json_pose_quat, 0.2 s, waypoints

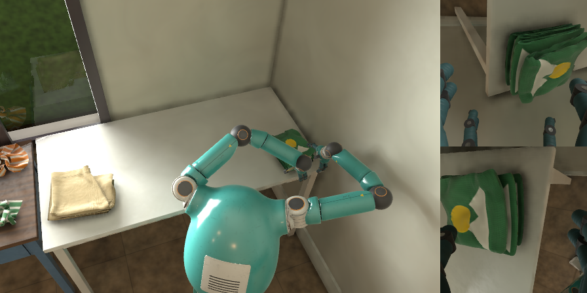R 519 -319 150, 47 19 -86, -67 -56 -49, 125, tips 0 -72 145, 12 70 147, -12 70 147. L 439 -232 156, 58 2 -82, 67 56 49, 126, tips 0 72 146, 12 -72 147, -12 -72 147. Base. Camera -757 -47 1608, 64 11 -76, 21 -98 4
{"right": {"position": [0.519, -0.319, 0.150], "rotation": [0.197, -0.866, 0.425, -0.176], "gripper": 0.125, "thumb": [0.000, -0.072, 0.145], "index": [0.012, 0.070, 0.147], "middle": [-0.012, 0.070, 0.147]}, "left": {"position": [0.439, -0.232, 0.156], "rotation": [0.262, 0.442, 0.845, 0.151], "gripper": 0.126, "thumb": [0.000, 0.072, 0.146], "index": [0.012, -0.072, 0.147], "middle": [-0.012, -0.072, 0.147]}, "base": [0.000, 0.000, 0.000]}

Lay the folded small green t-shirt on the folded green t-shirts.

{"right": {"position": [0.506, -0.313, 0.167], "rotation": [0.186, -0.872, 0.423, -0.164], "gripper": 0.126, "thumb": [0.000, -0.075, 0.145], "index": [0.012, 0.074, 0.147], "middle": [-0.012, 0.074, 0.147]}, "left": {"position": [0.413, -0.214, 0.173], "rotation": [0.237, 0.436, 0.856, 0.144], "thumb": [0.000, 0.076, 0.145], "index": [0.012, -0.074, 0.147], "middle": [-0.012, -0.074, 0.146]}}
